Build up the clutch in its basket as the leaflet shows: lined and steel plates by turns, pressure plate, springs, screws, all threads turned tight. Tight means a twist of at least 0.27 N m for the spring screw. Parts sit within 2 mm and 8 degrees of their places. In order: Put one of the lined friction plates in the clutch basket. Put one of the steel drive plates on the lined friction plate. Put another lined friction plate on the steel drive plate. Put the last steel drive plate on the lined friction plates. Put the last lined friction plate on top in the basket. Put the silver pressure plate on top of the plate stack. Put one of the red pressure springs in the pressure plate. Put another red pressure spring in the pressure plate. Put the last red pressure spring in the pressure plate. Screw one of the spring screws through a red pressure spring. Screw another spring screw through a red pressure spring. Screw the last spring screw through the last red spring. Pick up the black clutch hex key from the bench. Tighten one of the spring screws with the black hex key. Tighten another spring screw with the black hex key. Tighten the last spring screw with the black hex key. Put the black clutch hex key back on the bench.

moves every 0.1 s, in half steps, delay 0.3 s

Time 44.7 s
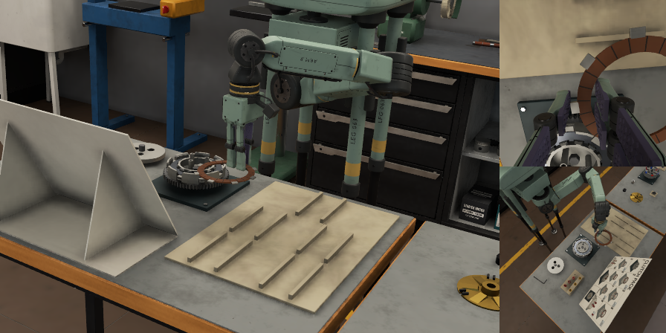C522 R497636593501600499441499419025e581591620

R453508589
R467516565504502502500e471496487
R481522537e483508487
R491518520
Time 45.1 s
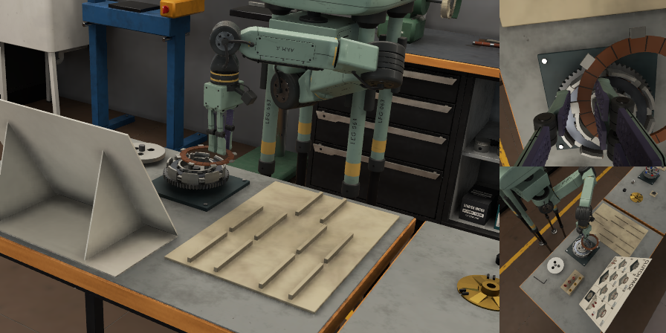C522 R486636615501600499439499421025e575586619

hold
hold
hold
R501510497500504500500
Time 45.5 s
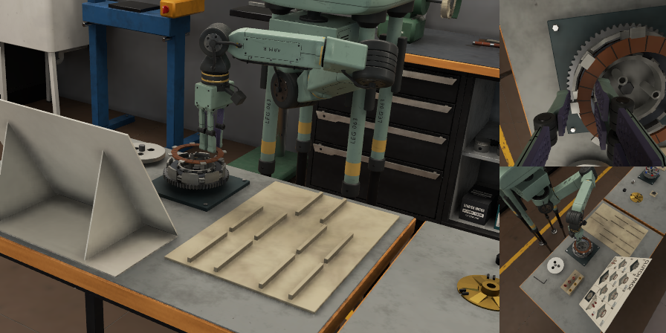C522 R481639624500600500439500421025e571585617

R498520497
R499524498
R500520500500502500510
R500512500498502501507
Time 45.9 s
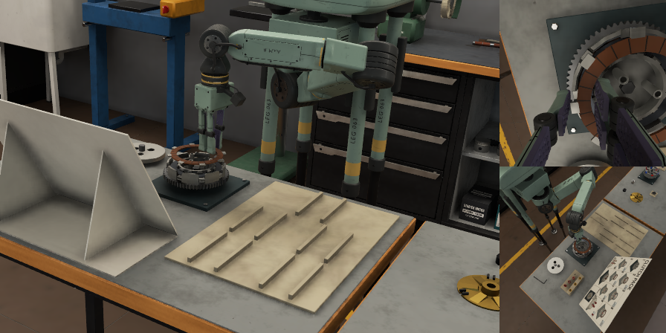C522 R481641624500600500437500422025e571586617

hold
hold
hold
hold
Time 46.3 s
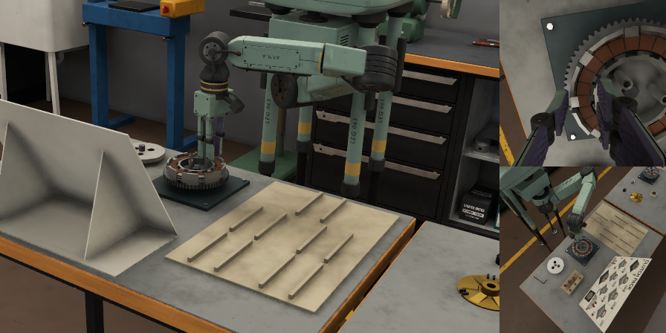C522 R481644624500600500436500423032e571587616

R497476502500504500500
R487454510500512500500
R458452530500538500497
R425470550501568497500e407500465
R399486565501590497500e374510457
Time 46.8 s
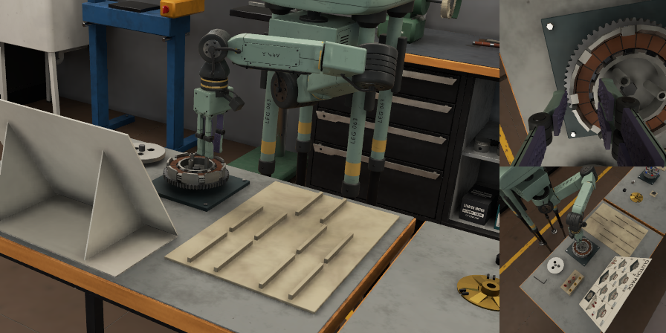C522 R480641624499600500435499424032e571587616

R393496571500596500500e363516463
R396500572500596500500e363516475
R396500572500596500500e362520485
R395504573501596502500
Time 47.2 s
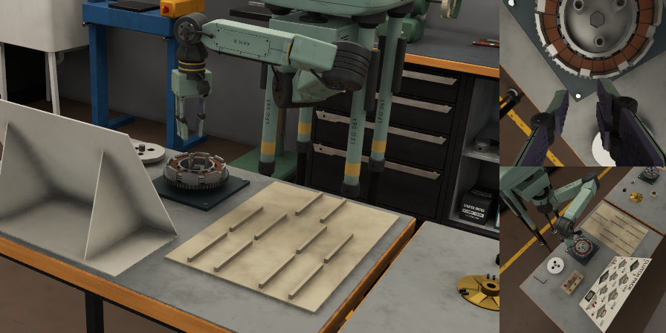C522 R465635635501600500407501464029e554586611

R402508566501590502500
R428522551501568502500
R449534535499548503500
R473544517499526503500
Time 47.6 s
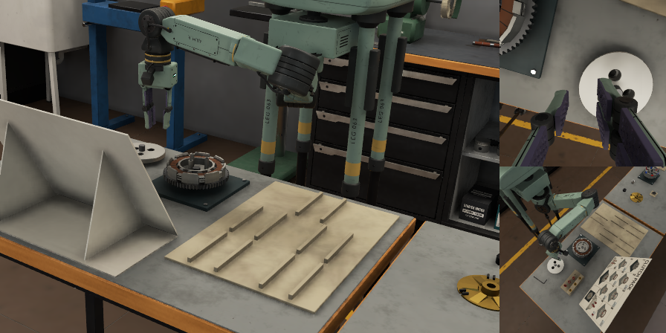C522 R441636651501600500407501538029e519590609

R488542507501512502500
R497528502
hold
hold
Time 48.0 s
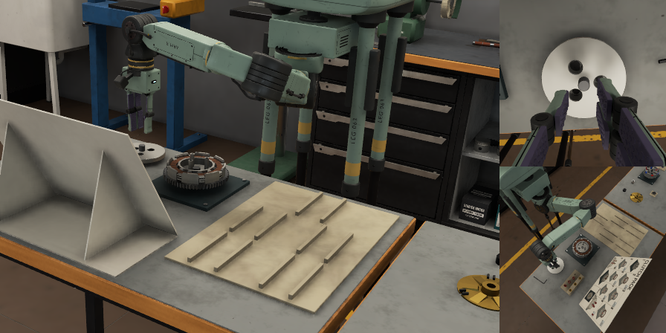C522 R434643656500600500419501558029e510594609

hold
R502520499500500500497
R503538498500500500497
R503544498500500500497
R502536499
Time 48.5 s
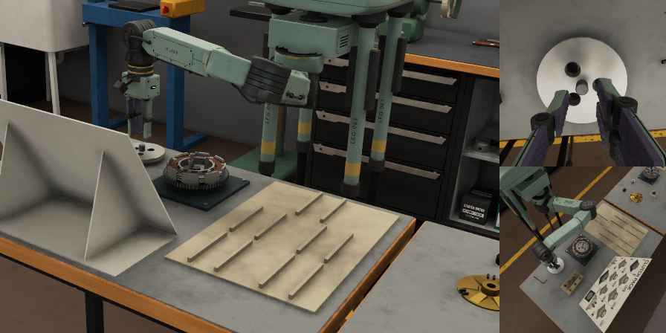C522 R434645656500600500419500559029e510596609

R500520500
hold
R500500500
R501500502500500500474
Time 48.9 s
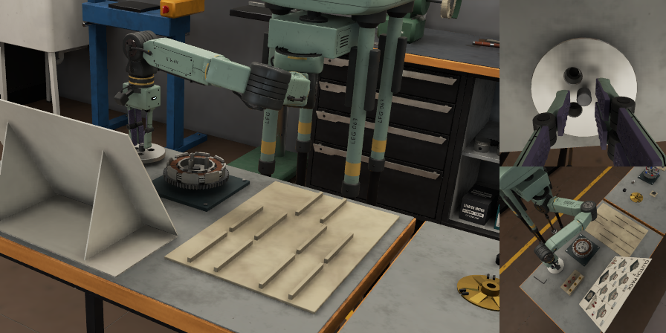C522 R434653656500600500419500559026e510599608

hold
R500500500
hold
hold
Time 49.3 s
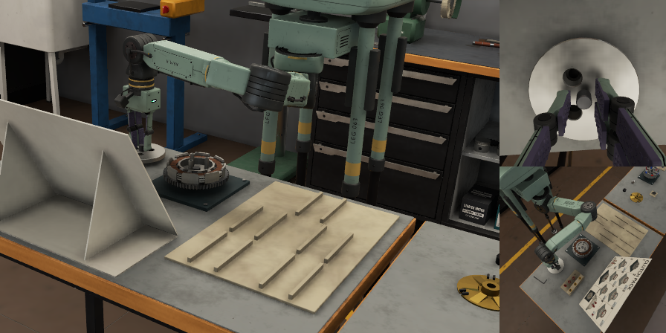C522 R434654656500600500419500559023e511599608

hold
hold
hold
R500492500
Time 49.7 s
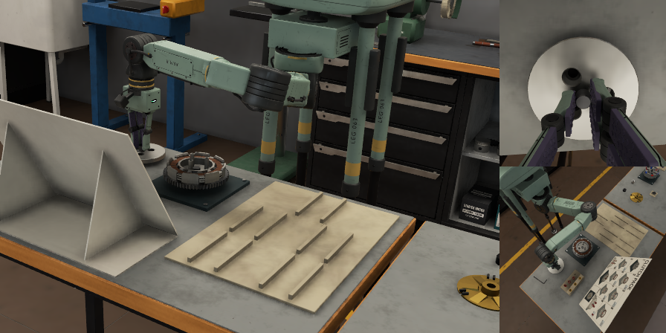C522 R434654656500600500419500559015e510599608

R500482500e498498501
R500466500e498490504
R498452501e499482505
R498430501e499468510
R503418498e502464511
R514418485498504501500
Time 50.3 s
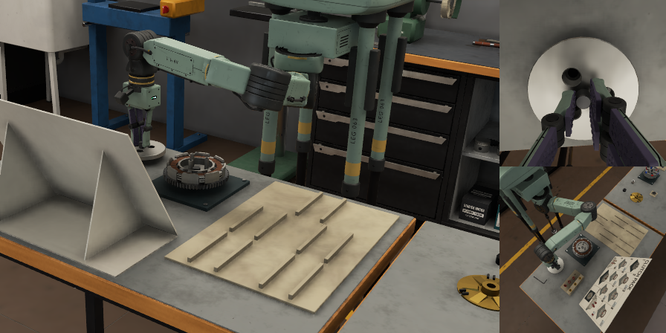C522 R434650656500600500419500559015e510599608

R530430465500510500500
R554456439500518500500
R571482417499522498500e596504482
R581498407499526498500e615504485
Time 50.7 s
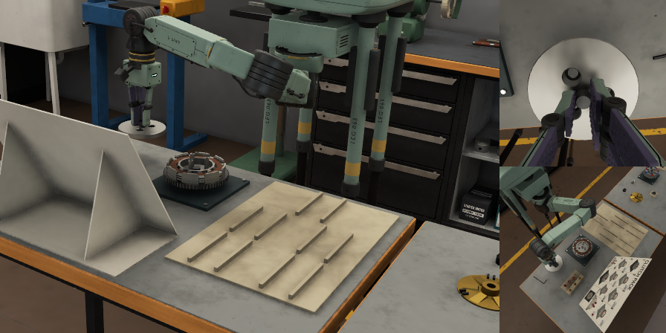C522 R436633654499600500420500560015e514591609

R583500405499528498500e611508491
R582500408499528498500e610500501
R581500409499526498500e605502507
R575500415499524498500e596492517
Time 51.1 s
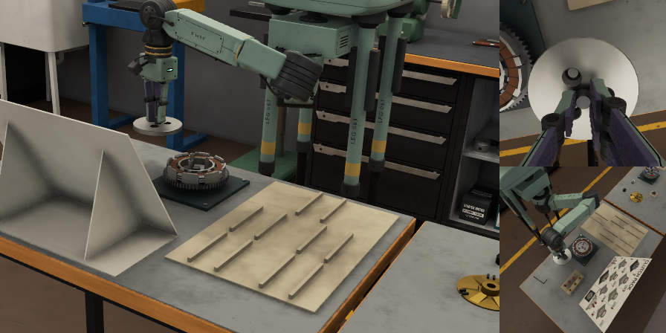C522 R448629640499600500429500571015e529592607

R569504421500522500500e582500516
R552512443500516500500
R532518464500510500500
R514516485499506498500
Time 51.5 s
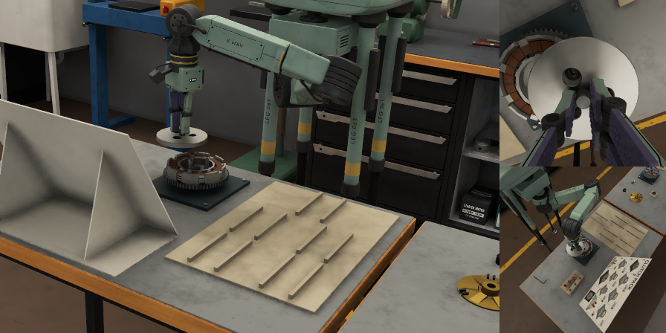C522 R467630619500600500446500584015e555592609

hold
hold
hold
R498506501
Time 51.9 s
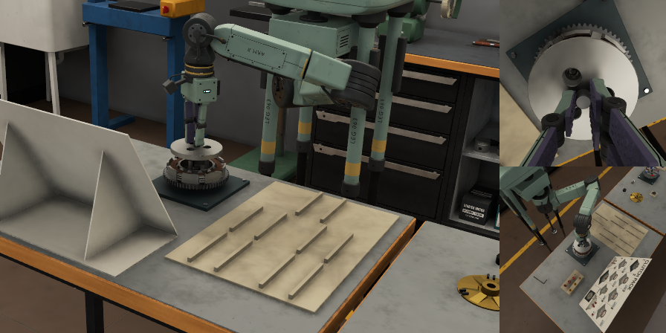C522 R473632613500600500451500587015e560595609

R497514502
R499520503e504500502
R499522503e508492505
R500524500e509488506
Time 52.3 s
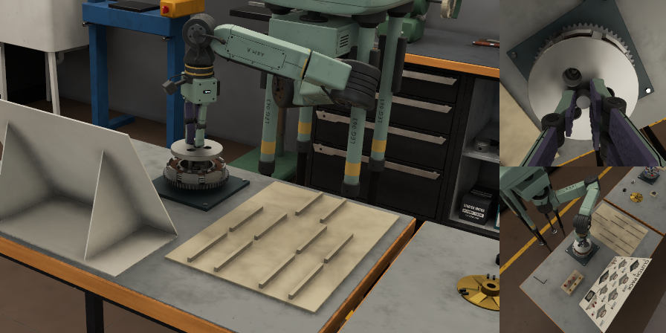C522 R472633613500600500452500588015e560596609

R500524500e508490505
R500524500e507498503
R500520500
R500512500
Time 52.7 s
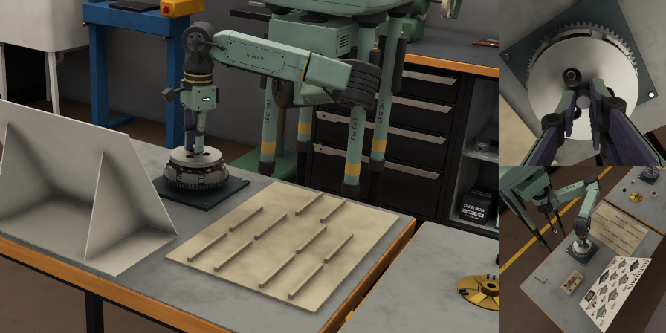C522 R472638613500600500452500587015e561594610

hold
hold
R500502500500500500510
R500502500500500500507
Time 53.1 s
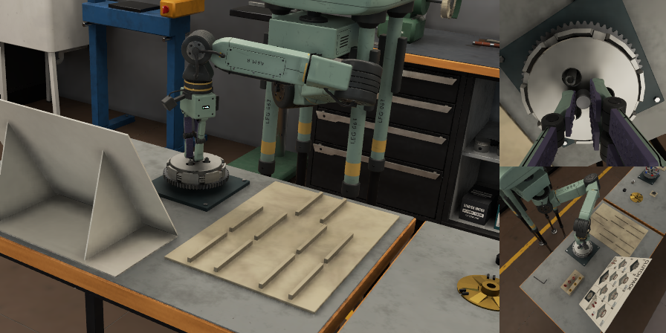C522 R472642613500600500451500587015e562595610

hold
hold
hold
hold
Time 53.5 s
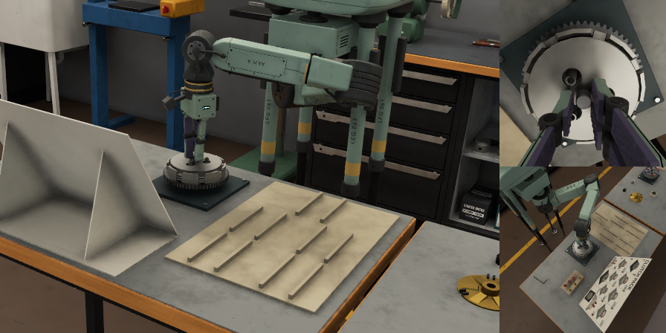C522 R472641613500600500451500587021e562595610

R488482503500498500507
R471464506500496500500
R432464508500490500500
R401482511500484500500
R380494514500480500500
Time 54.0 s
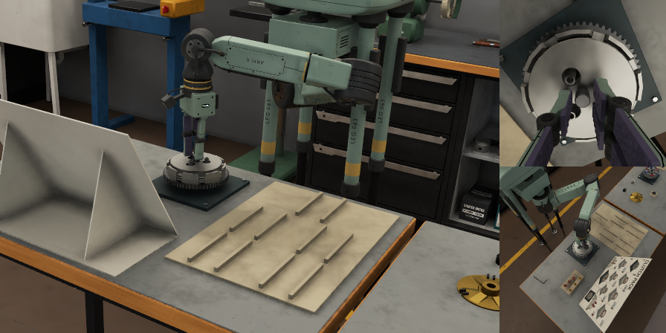C522 R470638614500600500450500587026e559593610

R376498514498480501500
R375500517498480501500
R377502516498480501500
R380504514498482501500
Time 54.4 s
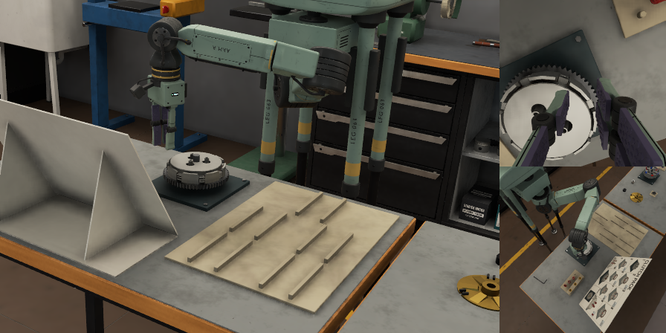C522 R447635616500600500440500580028e536587608

R386510513499482503500
R415524509499486503500
R445538505499490503500
R473544502
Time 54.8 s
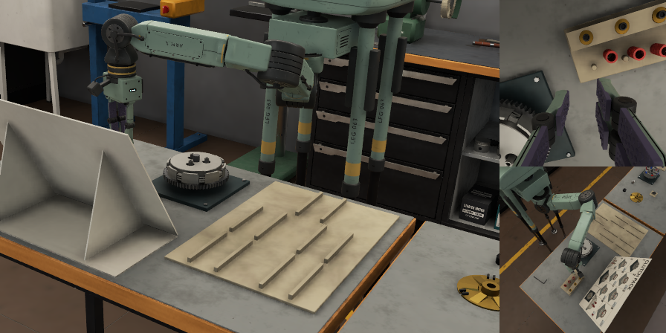C522 R426636619501600500431501573028e518586610

R488542500
R496526500
hold
hold
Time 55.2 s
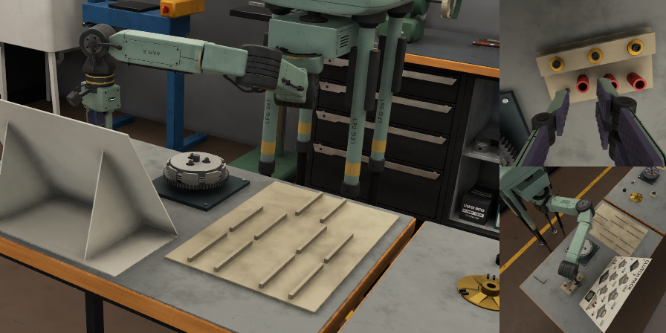C522 R416644620500600500427500568028e506591612

R500500500
R500504500500498500500
R503518501500490500500
R505532501500484500500
R507538500500486500500
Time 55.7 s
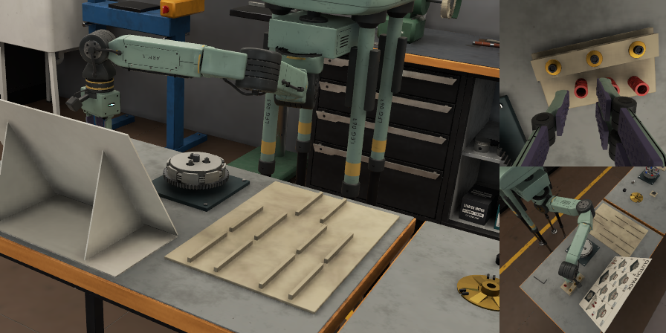C522 R416646620500600500427500568028e506591612

R503532501
R500518500
R500506500
hold
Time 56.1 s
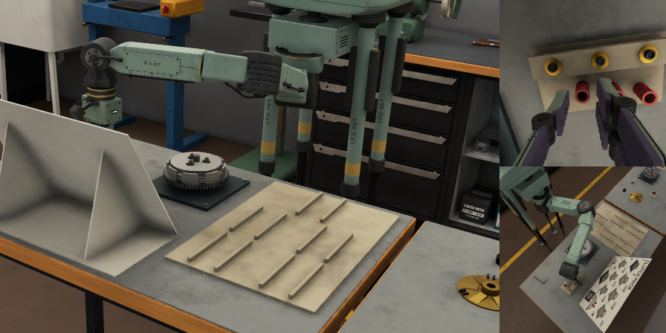C522 R416651620500600500422500562028e507593611

R500500500500500500472
hold
hold
hold
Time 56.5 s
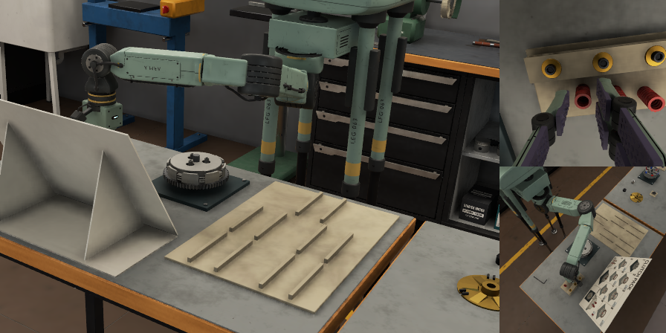C522 R417653620500600500421500562028e507594611

hold
hold
hold
hold
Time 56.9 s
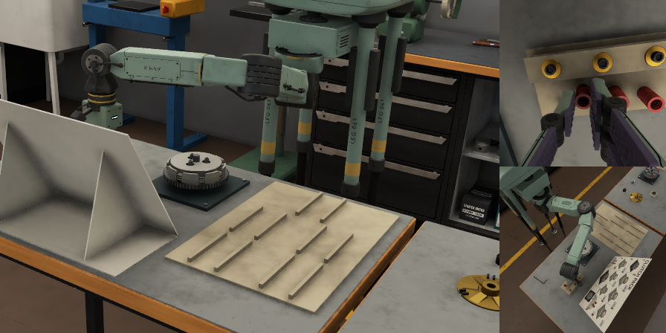C522 R417653620500600500421500562015e507594611

R502472499
R502444499
R502416499
R507412500500496500500
R535420500500486500500
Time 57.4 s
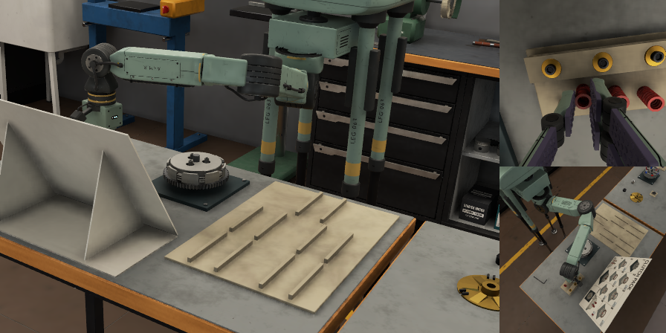C522 R417652620500600500421500562015e507593611

R572442499501472497500e561484489
R605470495502460499500e592504475
R625490495502454499500e619502477
R634500494502450499500e632492490
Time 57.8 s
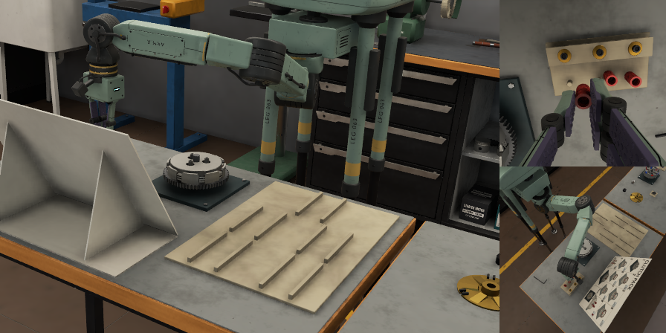C522 R421634620499600499417500556015e513584612

R636500497501448497500e633486504
R631504496501450497500e624508505
R619506496502456499500e611526503
R590514497502466499500e584530503
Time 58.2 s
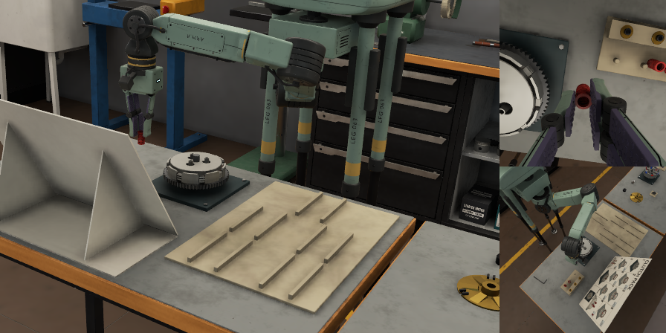C522 R446631619499600499404499527015e539583610

R557520498501478497500e552516506
R526516501501490497500e521506504
Re508500502
hold
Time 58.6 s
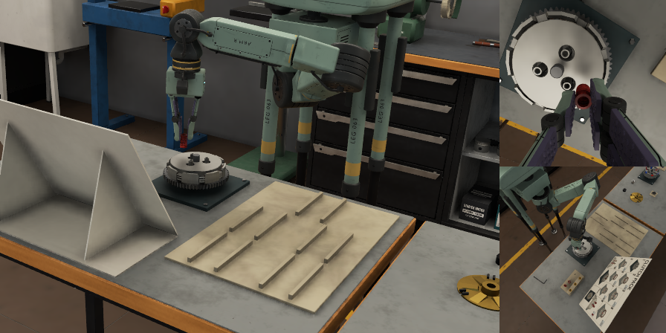C522 R468632618499600499400499499015e557588611

hold
R499508498
R499516498
R500524500
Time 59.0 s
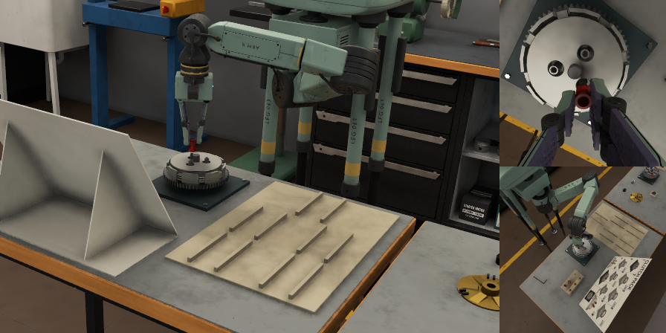C522 R470634619500600500400500497015e558588611

R501528502
R500532500
R500532500
R500522500
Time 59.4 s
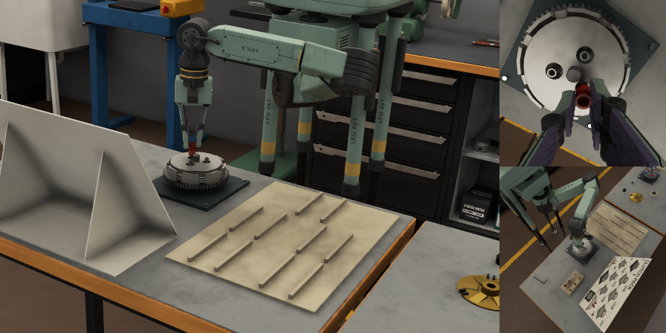C522 R470637618500600500400500497015e559590611

hold
R500502500
hold
R500502500502500499510
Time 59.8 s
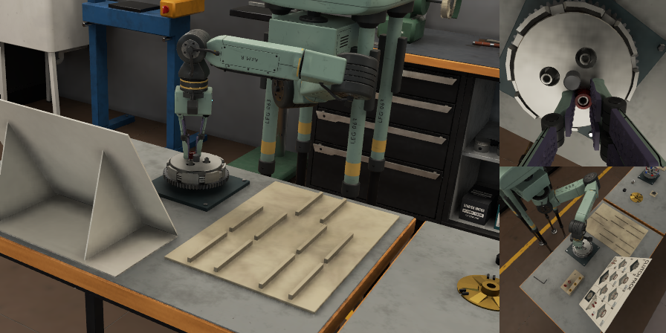C522 R470642618500600500400500497015e559591610

R500502500502500499508
R500502500500500500500
hold
hold
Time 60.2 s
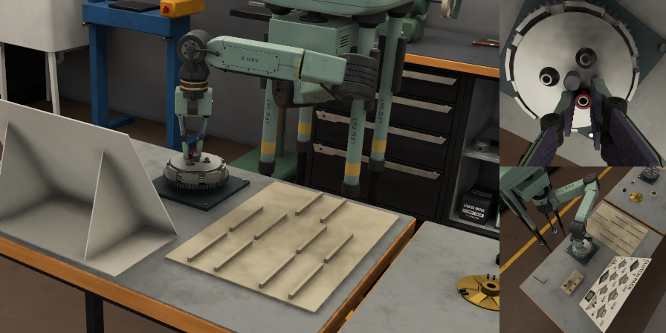C522 R470643618500600500400500497018e559591610

hold
R491478501500508500505
R478460502500524500500
R450460507500554500500
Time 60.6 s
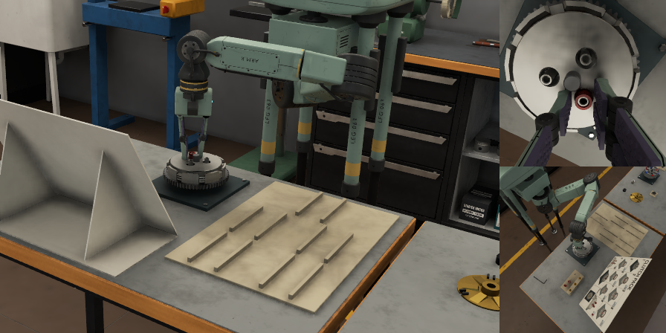C522 R470643618500600500400500497023e559592610

R426478509500580500500
R413492510500596500500
R410498510500598500500
R408500511500600500500e398532487
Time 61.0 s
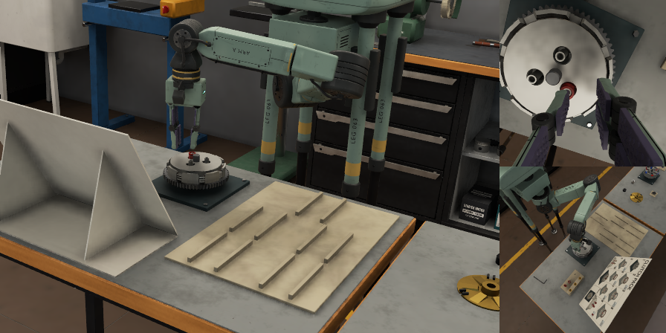C522 R461636619500600500405500531028e549591608

R409502513498600501500e406512499
R409502513498602501500e412496509
R410500510498600501500e415496514
R411500512501598502500
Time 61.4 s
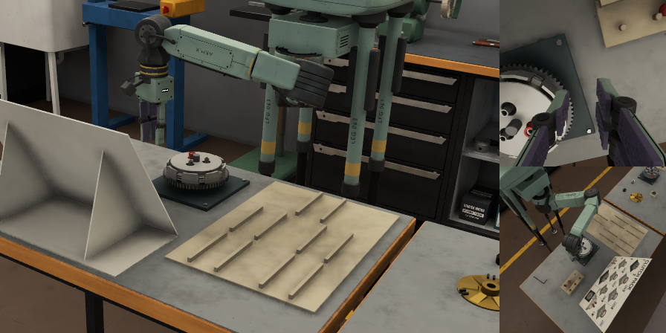C522 R444636621500600501440500580028e533595605

R408502511501602502500
R413506510499598503500e418508524
R415510509499594503500e429494529
R432524508499576503500e443502522
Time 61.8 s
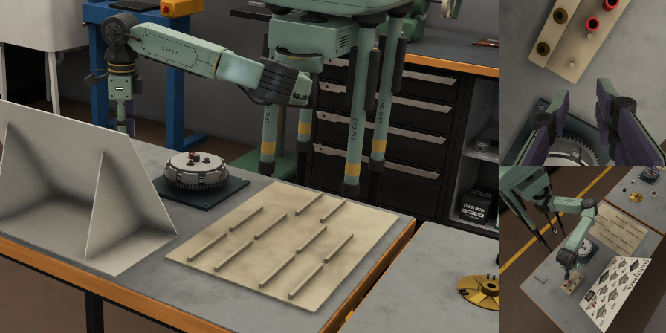C522 R424636624501600501515499599028e510597609

R454534505498552501500e463514513
R475544501498528501500
R488540500499512503500
R497526499
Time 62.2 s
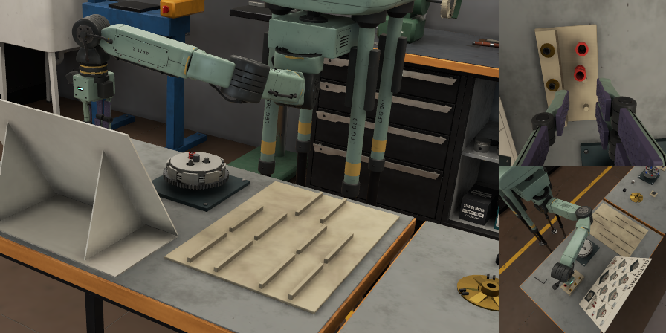C522 R410641626501600501564499577028e497598613

hold
R501500502500500500500
hold
R502502499500496500500
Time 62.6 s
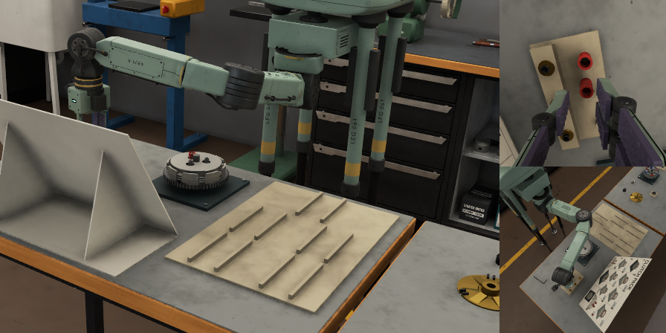C522 R408646626500600500568500573028e496601613

R504514500500474500500
R508530502500454500500
R507538503500458500500
R503534501500478500472
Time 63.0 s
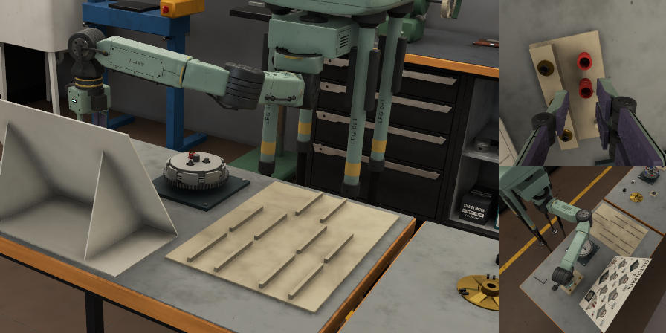C522 R409647626500600500563500577028e497601613

R500520500
hold
hold
hold
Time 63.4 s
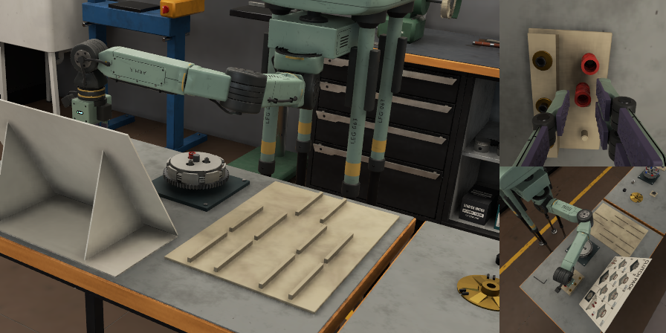C522 R409653626500600500547500588025e498603612

hold
hold
hold
R500476500
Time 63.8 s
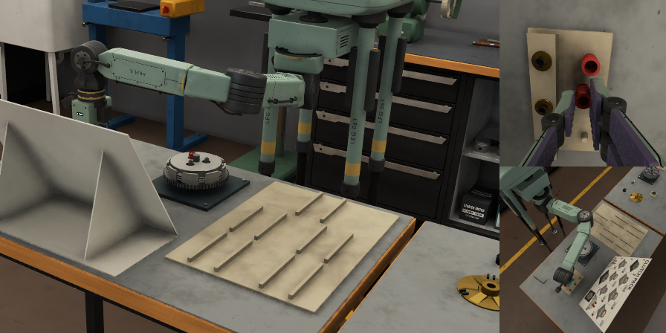C522 R409653626500600500547500588015e498603612

R500450500
R500424500
R504418500
R523420495
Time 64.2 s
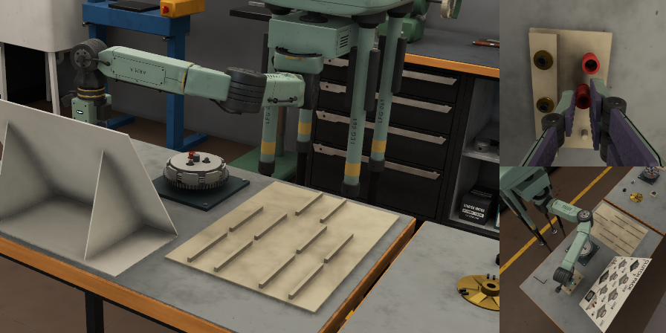C522 R409650626500600500547500588015e498603612

R549434492
R582460485
R606484478
R621498476
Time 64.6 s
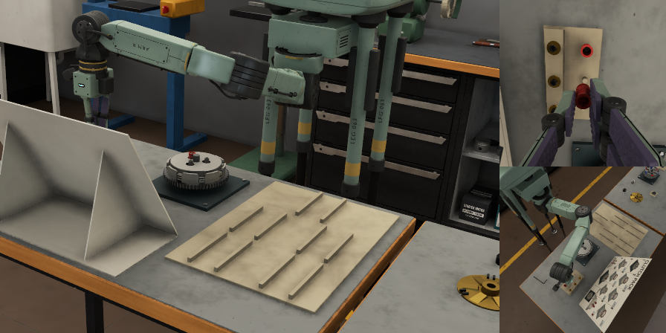C522 R414633626500600500547500588014e501593613

R623500475
R624502477
R624502477
R621500476e623490507
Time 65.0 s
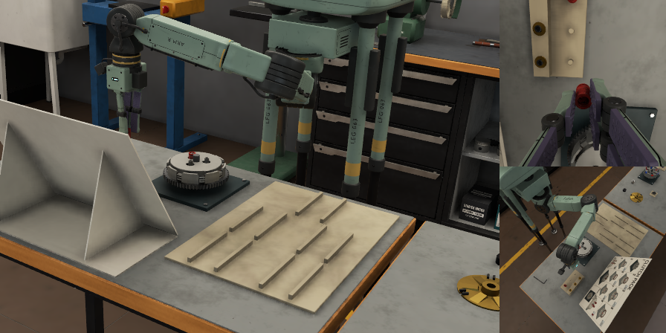C522 R437631621499600499547501588014e524592607

R619500477e622488517
R613502478e612500519
R598506481
R573514486
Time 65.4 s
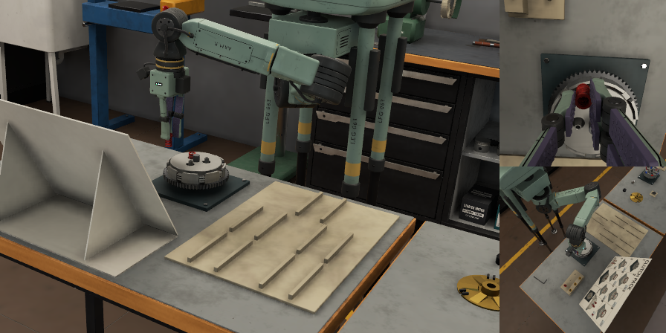C522 R459631617499600500547501588014e543593606

R547520493e550502517
R521516497
hold
hold
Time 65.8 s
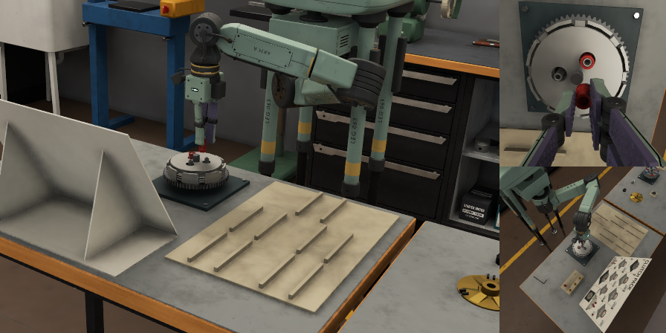C522 R478633613500600500547500588014e565595611

hold
R499506498
R498514497
R499524498
R500528500
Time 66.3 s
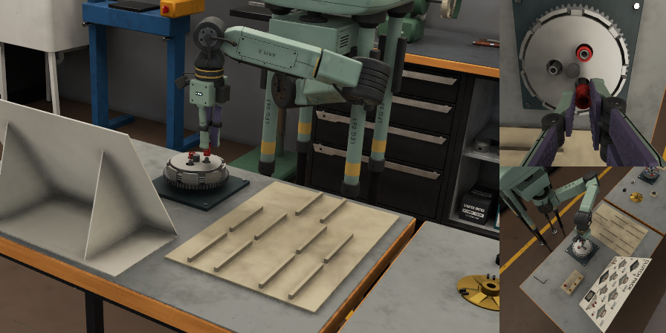C522 R478634613500600500547500588014e566594611

R500538500
R500550500
R500530500
hold
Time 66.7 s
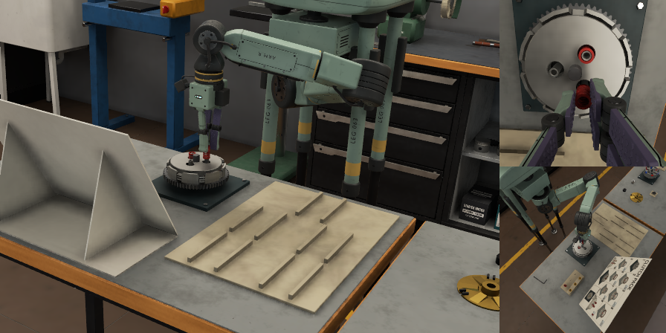C522 R478636613500600500547501588015e566595611

hold
hold
R500500500500500500510
R500500500500500500509
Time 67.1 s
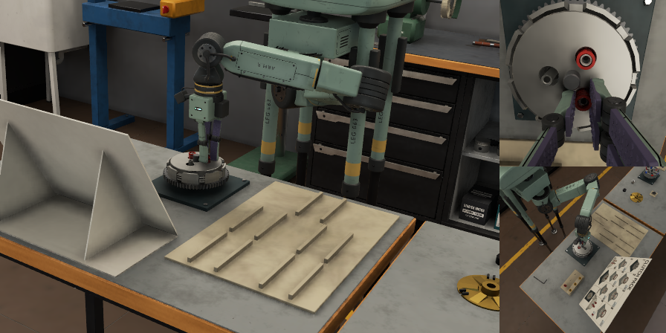C522 R478642613500600500547500588014e567598610

hold
hold
hold
hold
